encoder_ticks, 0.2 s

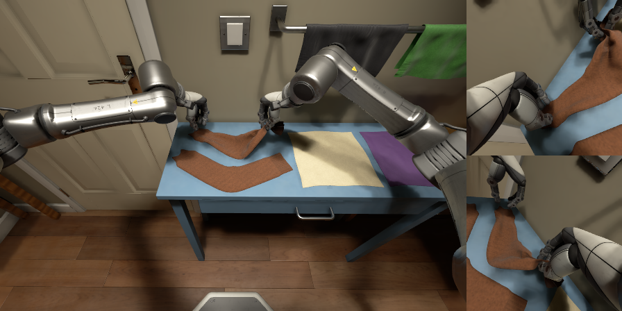R joints 57 47 -37 102 -123 80 -151, 635 -115 914, 0 0 -100, 91 41 0, 0, tips 18 48 131, 26 64 136, 7 64 135, -11 58 131. L joints 66 54 -67 113 54 -62 50, 675 120 890, 0 0 -100, -88 47 0, 20, tips 16 -32 134, 25 -69 136, 6 -69 136, -12 -70 131. Torso joints 633. Base. Head 0 48. Camera 135 0 1330, 67 0 -75, 0 -100 0
2692,2588,1622,3214,648,2953,334,0,18,48,131,26,64,136,7,64,135,-11,58,131,2802,2665,1286,3333,2661,1343,2616,20,16,-32,134,25,-69,136,6,-69,136,-12,-70,131,633,0,0,2048,2047,2594

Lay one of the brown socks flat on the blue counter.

2692,2588,1622,3213,648,2953,334,0,21,76,116,22,43,126,6,53,130,-12,58,131,2798,2656,1283,3324,2647,1345,2620,25,15,-30,134,25,-71,136,6,-71,136,-12,-71,131,633,0,0,2048,2047,2593
